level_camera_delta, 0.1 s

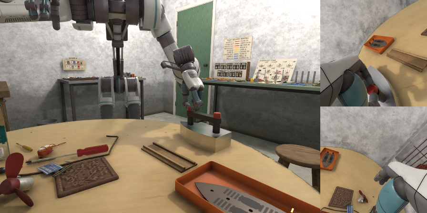R -311 -132 563, 0 100 0, 25 0 -97, 119, tips 21 -14 152, 30 130 154, 6 130 155. L 129 176 751, 1 100 2, -36 -1 93, 10, tips 25 -36 132, 27 -78 134, 9 -54 86. Base. Camera 291, 0 21 98, 100 0 0

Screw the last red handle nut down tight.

R501500500500500500500i500500500m500500500 L501500498500553502490t500495499i501504499m500500496 B500500500
